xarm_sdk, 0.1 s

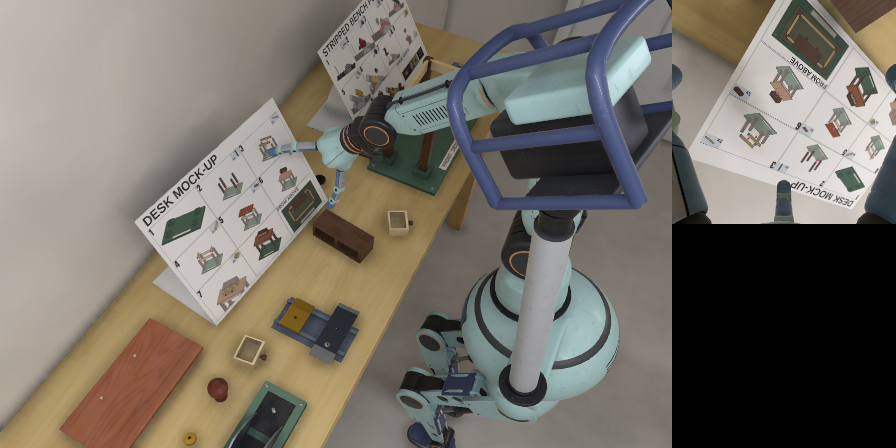R 461 18 198, 62 2 -78, -4 100 -1, 142, tips 0 -97 137, 84 48 137, -85 49 137. Base. Camera 3 766 1167, 28 -52 -80, -88 -47 1
arm.set_servo_cartesian([461.4, 17.9, 197.5, -179.0, 38.7, -176.9])
arm.set_gripper_position(850)
arm.move_thumb(0.0, -97.1, 136.9)
arm.move_index(84.1, 48.4, 136.8)
arm.move_middle(-84.5, 48.7, 137.1)
base.move(0.0, 0.0, 0.0)

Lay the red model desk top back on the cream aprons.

arm.set_servo_cartesian([461.7, 17.6, 197.4, -178.9, 38.6, -177.0])
arm.move_thumb(0.0, -97.3, 136.5)
arm.move_index(83.9, 48.8, 137.1)
arm.move_middle(-84.8, 48.7, 136.9)
base.move(9.5, 27.0, 0.0)
